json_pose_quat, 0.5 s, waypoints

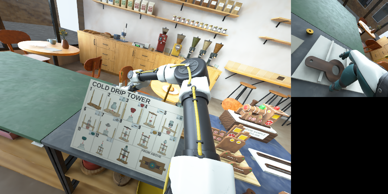R 564 -541 809, 0 2 -100, 98 18 0, 96, tips 15 -10 123, 24 105 124, 7 105 126, -10 40 66, -22 39 60. Base. Head -57 23. Camera 180 -83 1239, 37 -77 -51, -81 -54 23
{"arm": {"position": [0.564, -0.541, 0.809], "rotation": [0.005, -0.640, -0.768, -0.007], "gripper": 0.096, "thumb": [0.015, -0.010, 0.123], "index": [0.024, 0.105, 0.124], "middle": [0.007, 0.105, 0.126], "ring": [-0.010, 0.040, 0.066], "little": [-0.022, 0.039, 0.060]}, "base": [0.000, 0.000, 0.000], "head": [-1.000, 0.398]}

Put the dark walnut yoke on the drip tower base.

{"arm": {"position": [0.563, -0.541, 0.792], "rotation": [0.005, -0.641, -0.768, -0.006], "gripper": 0.064, "thumb": [0.015, 0.015, 0.125], "index": [0.024, 0.092, 0.126], "middle": [0.007, 0.090, 0.125], "ring": [-0.010, 0.041, 0.064], "little": [-0.021, 0.039, 0.058]}, "head": [-0.998, 0.399]}
